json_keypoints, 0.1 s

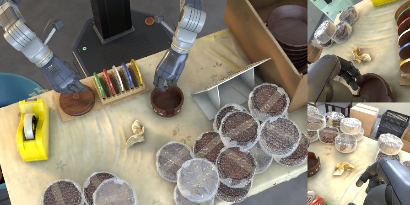R 547 -357 181, -2 46 -89, 100 4 0, 19, tips 15 23 125, 15 71 126, 6 43 75, -10 41 66, -21 39 59. L 625 -105 108, 0 0 -100, -45 89 0, 22, tips 15 -32 125, 21 -74 125, 3 -64 125, -10 -38 59, -21 -38 54. Camera 1363 -508 1408, -46 22 -86, 46 89 -2
{"right": {"points": [549.6, -411.5, 288.0, 527.5, -357.7, 181.2, 566.9, -356.0, 181.2], "thumb": [15.1, 22.7, 124.5], "index": [15.2, 71.1, 125.7], "middle": [6.1, 43.3, 74.6], "ring": [-9.7, 40.6, 65.6], "little": [-21.4, 39.1, 59.3]}, "left": {"points": [624.9, -104.7, 228.3, 615.4, -86.5, 108.2, 634.3, -123.6, 108.3], "thumb": [15.5, -32.2, 124.7], "index": [21.0, -73.5, 125.4], "middle": [3.4, -64.0, 125.2], "ring": [-9.7, -37.9, 58.8], "little": [-21.3, -37.6, 54.4]}}

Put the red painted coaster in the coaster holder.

{"right": {"points": [549.5, -411.6, 288.0, 527.6, -357.7, 181.2, 566.6, -356.0, 181.2], "thumb": [15.3, 23.1, 124.2], "index": [15.0, 70.9, 125.7], "middle": [6.0, 42.8, 74.3], "ring": [-9.7, 40.7, 65.6], "little": [-21.2, 39.2, 59.4]}, "left": {"points": [624.9, -104.7, 227.9, 610.7, -77.4, 107.9, 638.8, -132.7, 108.0], "thumb": [14.9, -6.3, 126.8], "index": [18.0, -92.4, 127.0], "middle": [4.9, -46.1, 101.4], "ring": [-9.7, -38.4, 60.8], "little": [-20.9, -37.7, 54.2]}}
